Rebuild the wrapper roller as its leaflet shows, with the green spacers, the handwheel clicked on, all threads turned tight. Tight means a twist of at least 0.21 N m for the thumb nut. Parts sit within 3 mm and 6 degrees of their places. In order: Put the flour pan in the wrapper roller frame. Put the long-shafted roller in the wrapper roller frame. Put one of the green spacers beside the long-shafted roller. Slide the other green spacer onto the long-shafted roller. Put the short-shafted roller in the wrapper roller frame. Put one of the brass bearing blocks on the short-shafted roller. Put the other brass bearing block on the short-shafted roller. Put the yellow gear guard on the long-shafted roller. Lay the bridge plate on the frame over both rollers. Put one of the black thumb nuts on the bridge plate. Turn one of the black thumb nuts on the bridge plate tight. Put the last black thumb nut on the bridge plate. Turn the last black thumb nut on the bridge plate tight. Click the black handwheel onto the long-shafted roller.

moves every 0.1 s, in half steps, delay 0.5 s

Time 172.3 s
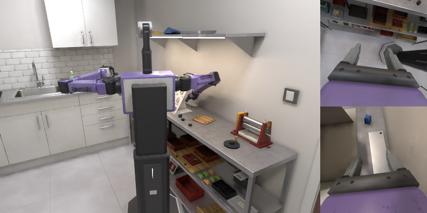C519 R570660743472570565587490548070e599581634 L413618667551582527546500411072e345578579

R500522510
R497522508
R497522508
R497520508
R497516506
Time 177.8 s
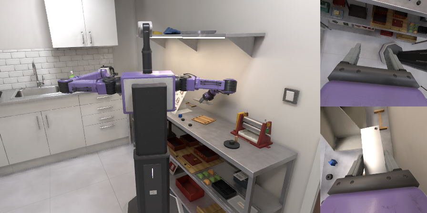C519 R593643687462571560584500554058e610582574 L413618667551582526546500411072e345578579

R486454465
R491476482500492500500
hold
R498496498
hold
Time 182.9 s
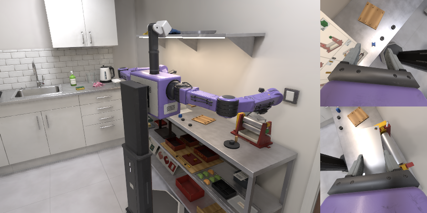C519 R643621553481570569597501526058e577580472 L531618677549582471448500414072e420578689

hold
hold
hold
hold
R497506503
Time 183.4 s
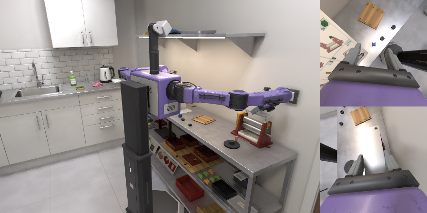C519 R655624566467571563589500546058e597580495 L531618677549582470448500414072e420578689

R496514505500498500500
R496520502
R497520500
R500518500
R500518500
R499520502
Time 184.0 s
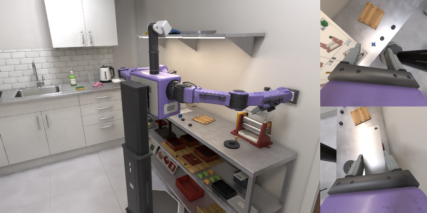C519 R656624567467570563589500546058e597580497 L531618677549582470448500414072e420578689

R500522500500500500500
R500524500
R500522500
R500516500
hold
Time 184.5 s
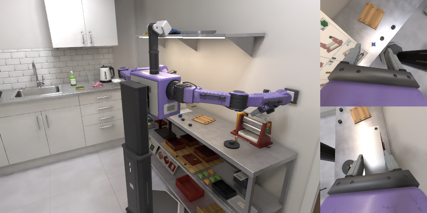C519 R655628567467571563588500547058e598581497 L531618677549582470448500414072e420578689

hold
hold
hold
hold
hold
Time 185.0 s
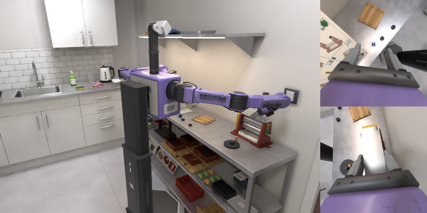C519 R655633567467571563588500547058e598583498 L531618677549582470448500414072e420578689

R498500499
hold
hold
hold
R498502499498500499515
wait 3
R500488500
R500466500
R482448508497498497500
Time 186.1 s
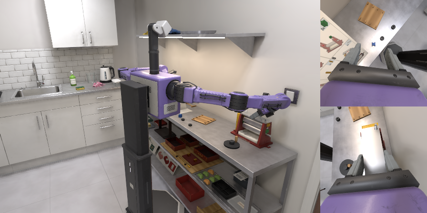C519 R655633567467570563588500547059e598583498 L531618677549582470448500414072e420578689

R451442526491492495500
R414454544484488491500
R385474559479482487500
R369490569476480485497
R361500572475478483500
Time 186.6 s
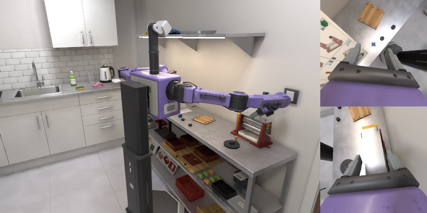C519 R655631567467571562588500547073e598582497 L531618677549582470448500414072e420578689

R356504574473478482491
R356504574474478481500
R356504574477478480493e518494531
R356502574479478482500e523494544
R356504574480478483500e530494563
